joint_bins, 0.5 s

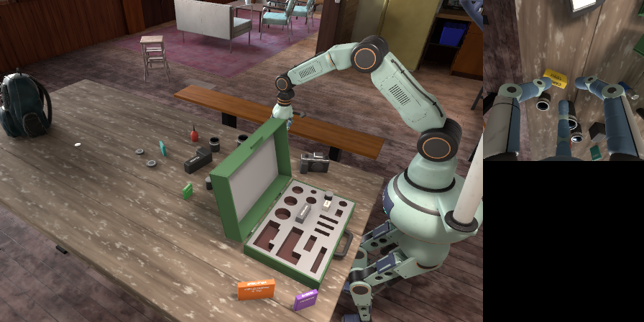R joints 21 38 81 4 53 -74, 532 -211 149, 1 0 -100, 63 78 0, 42, tips 0 -29 147, 25 15 147, -25 14 147. Torso joints 275. Base. Camera 419 1040 921, 18 -78 -60, -97 -24 1

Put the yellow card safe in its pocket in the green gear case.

138 158 96 130 130 100 75 128 128 128 128 128 128 128 128 128 128 128 128 128
